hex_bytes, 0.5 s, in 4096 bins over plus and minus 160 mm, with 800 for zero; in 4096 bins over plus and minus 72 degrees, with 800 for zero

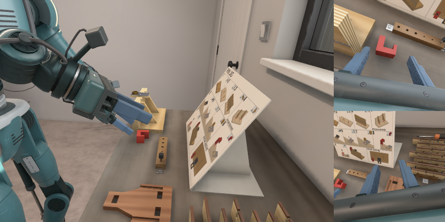R -43 156 379, 80 51 33, 39 -1 -92, 39. L -117 338 688, 76 64 7, 10 -1 -99, 77. Base. Camera 1240, 2 37 93, 100 -5 0

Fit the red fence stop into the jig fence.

800800800800800800A4580380684380C7FF8144BF800800800
